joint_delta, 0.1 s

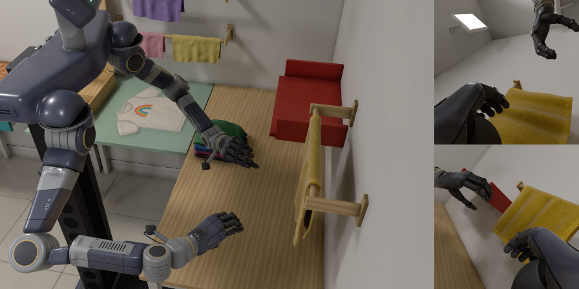R joints 91 53 -92 90 127 -50 -81, 487 -252 1072, 41 49 -77, 49 59 64, 66, tips 15 6 124, 21 87 125, 4 87 125, -13 87 122, -28 90 109. L joints 53 42 -105 88 32 32 -39, 536 -14 1119, 90 -42 -10, 24 68 -69, 66, tips 15 -6 125, 21 -87 125, 4 -88 125, -12 -88 121, -27 -87 110. Torso joints 718. Base. Camera 591 -945 1982, -13 75 -64, 99 17 0

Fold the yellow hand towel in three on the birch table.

R500500500500500500500499t500500500i500500500m500500500r500500500l500500500 L474523495462481554473499t500500500i501500500m500500500r500500500l499496499
